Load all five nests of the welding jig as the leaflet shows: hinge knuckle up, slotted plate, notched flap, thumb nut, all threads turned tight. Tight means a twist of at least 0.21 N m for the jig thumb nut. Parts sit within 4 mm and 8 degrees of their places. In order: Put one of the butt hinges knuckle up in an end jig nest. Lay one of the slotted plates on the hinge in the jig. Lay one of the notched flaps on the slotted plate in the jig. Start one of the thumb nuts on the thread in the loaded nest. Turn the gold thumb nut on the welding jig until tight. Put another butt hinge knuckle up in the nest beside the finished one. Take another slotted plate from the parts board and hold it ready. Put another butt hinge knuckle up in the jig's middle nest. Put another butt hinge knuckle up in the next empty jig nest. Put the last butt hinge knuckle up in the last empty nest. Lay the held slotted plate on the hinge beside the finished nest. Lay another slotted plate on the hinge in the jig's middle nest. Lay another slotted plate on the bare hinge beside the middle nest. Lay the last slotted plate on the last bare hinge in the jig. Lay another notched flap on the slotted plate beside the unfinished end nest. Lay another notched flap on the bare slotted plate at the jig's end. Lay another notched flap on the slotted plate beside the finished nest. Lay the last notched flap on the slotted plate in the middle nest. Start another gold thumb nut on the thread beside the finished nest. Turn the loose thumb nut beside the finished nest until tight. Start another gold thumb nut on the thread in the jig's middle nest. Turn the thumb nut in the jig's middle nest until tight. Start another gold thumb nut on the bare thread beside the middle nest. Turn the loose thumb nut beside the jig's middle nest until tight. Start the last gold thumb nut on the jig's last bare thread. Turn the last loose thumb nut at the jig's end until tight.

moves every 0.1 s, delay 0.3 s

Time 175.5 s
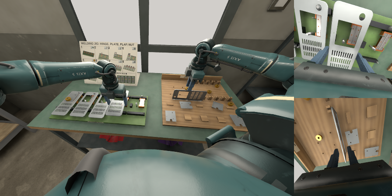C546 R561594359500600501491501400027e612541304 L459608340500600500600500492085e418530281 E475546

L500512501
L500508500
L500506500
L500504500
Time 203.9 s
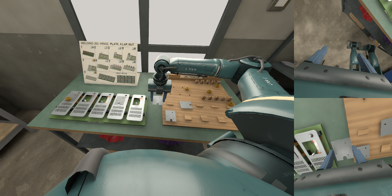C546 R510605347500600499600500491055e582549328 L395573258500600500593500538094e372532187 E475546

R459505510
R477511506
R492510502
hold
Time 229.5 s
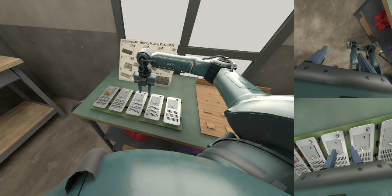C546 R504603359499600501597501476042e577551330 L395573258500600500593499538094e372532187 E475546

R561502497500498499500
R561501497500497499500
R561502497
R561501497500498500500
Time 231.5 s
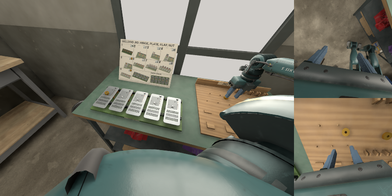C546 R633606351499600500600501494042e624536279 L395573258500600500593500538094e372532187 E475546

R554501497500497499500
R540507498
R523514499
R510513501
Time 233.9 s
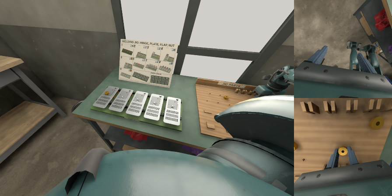C546 R666618347500600500600500493027e618543294 L395573258500600500593500538094e372532187 E475546

hold
R500487500
R497475501500498500500
R481473501500490500500
R463480502500480500500e513488468
R449487503501472500500
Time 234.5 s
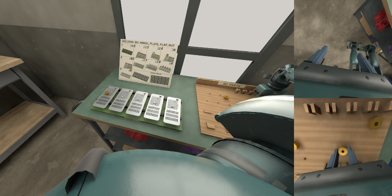C546 R666613347500600499600500494027e619541291 L395573258500600500593500538094e372532187 E475546

R442494503500468501500
R439498503500467501500
R438498503500467501500
R438498503500466501500
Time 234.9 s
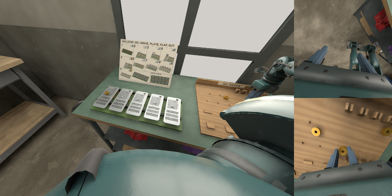C546 R647607348500600500595500530027e624537280 L395573258500600500593500538094e372532188 E475546

R438498503499466501500
R438499504499466501500e498505509
R439499503500467501500e497506512
R439498503500467501500e496507515
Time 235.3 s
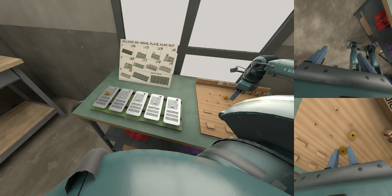C546 R622606350500600500570500571027e624535278 L395573258500600500593500538094e372532187 E475546

R439498503500467500500
R439498503500466500500
R439498503500466501500
R439498503500467501500
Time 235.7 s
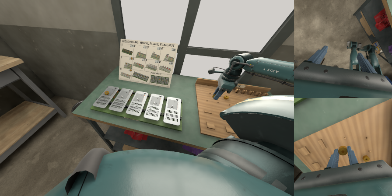C546 R596606352500600500529500596027e622538284 L395573258500600500593500538094e372532187 E475546

R439499503500467500500
R439498503500467500500
R439498503500467501500
R440497504500467501500
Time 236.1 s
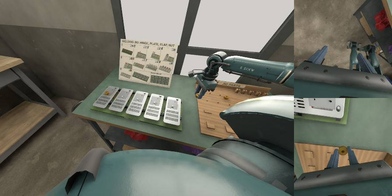C546 R571605354500600500480500598027e617542296 L395573258500600500593500538094e372532187 E475546

R440498503500467500500e468508537
R439498503501467500500e464507536
R439498503501467501500e461506534
R440498503500467501500
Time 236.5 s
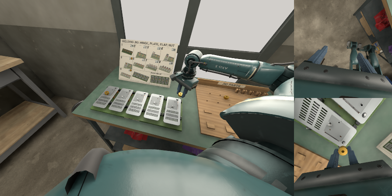C546 R545604355500600499437500577027e605547312 L395573258500600500593500538094e372532187 E475546

R440498504501467500500
R439498503501467500500
R439498503501467500500
R440497504501467501500
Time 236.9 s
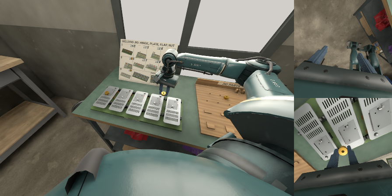C546 R520604357500600500408500539027e587549326 L395573258500600500593500538094e372532187 E475546

R440498503501466500500
R440498503501466500500
R439498503501467500500
R439498504500467501500
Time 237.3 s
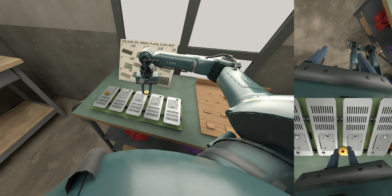C546 R494603359500600500400500491027e564551334 L395573258500600500593500538094e372532187 E475546

R440498503501467501500
R455504503501475500500
R473511502501485500500
R489511502500493501500
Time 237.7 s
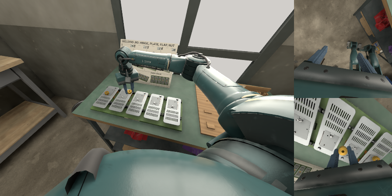C546 R469602361499600499416499445027e539549335 L395573258500600500593500538094e372532187 E475546

hold
R500501500
hold
hold
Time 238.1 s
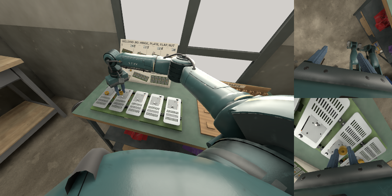C546 R462605361499600500425499434027e531550333 L395573258500600500593500538094e372532187 E475546

R500504501500500499500
R500510502501501498500
R499511502
R499508501
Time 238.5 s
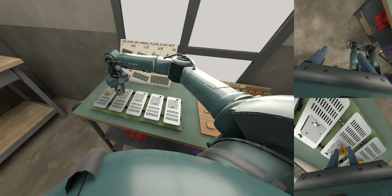C546 R462606361499600500425499434027e531551333 L395573258500600500593500538094e372532187 E475546

R500506500
R500505500
R500505500
R500505500
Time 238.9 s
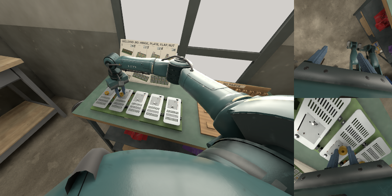C546 R461610362501600501424501435027e530552333 L395573258500600500593500538094e372532187 E475546

hold
R500501500
hold
hold
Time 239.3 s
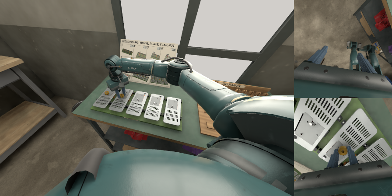C546 R461612362501600501424501435027e530553333 L395573258500600500593500538094e372532187 E475546

R500501500500523500500
R501501500500547500500
R501501500500558500500
R501501500500559500500
R500501500500559501500
R500501500500559501500
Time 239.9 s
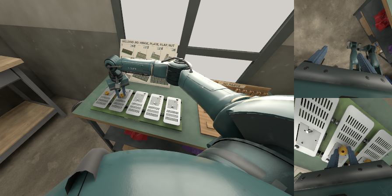C546 R461612362501600501404501472027e529554332 L395573258500600500593500538094e372532187 E475546

R500501500500559501500
R500501500500559500500
R500501500500559500500
R500501500501559501500
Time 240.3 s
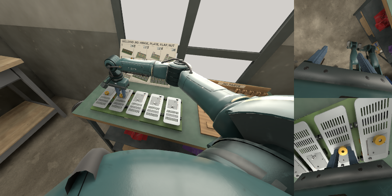C546 R462612362501600500415501553027e529555332 L395573258500600500593500538094e372532187 E475546

R500501500501559501500
R500501500500559500500
R500501500500559500500
R500501500500559500500
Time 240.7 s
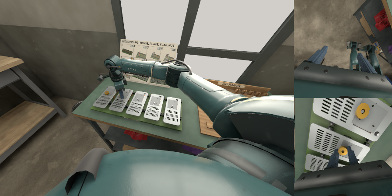C546 R462612362501600500484500599027e529556332 L395573258500600500593500538094e372532187 E475546

R500501500500559500500
R500501500501560500500
R500501500501559500500
R500501500500559501500
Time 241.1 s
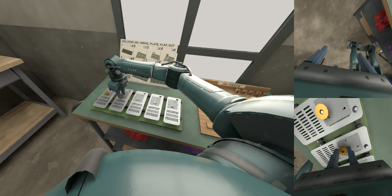C546 R462612361502600499564499577027e529557332 L395573258500600500593500538094e372532187 E475546

R500501500500559500500
R500500500500559500500
R500500501500559500500
R500500501500559500500
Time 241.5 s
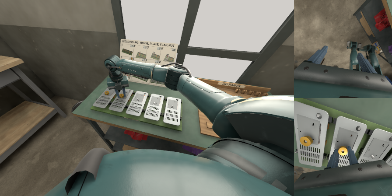C546 R462612361501600500600499503027e529559331 L395573258500600500593500538094e372532187 E475546

R500500501500559500500
R500500501500556500500
R500500501500536500500
R500500501500514500500
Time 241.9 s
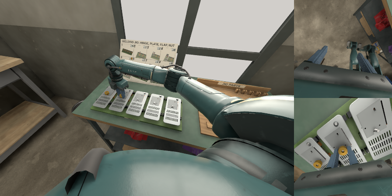C546 R461612361501600500568499427027e529561331 L395573258500600500593500538094e372532187 E475546

hold
hold
R500500500500500500510
R500500500500500500509
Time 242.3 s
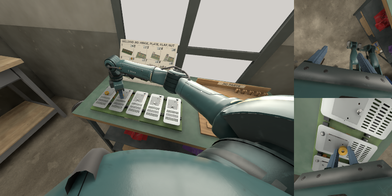C546 R461612361501600499531499405027e528562330 L395573258500600500593500538094e372532187 E475546

R500500500
hold
R500500500500496500500
R500500500500476500500
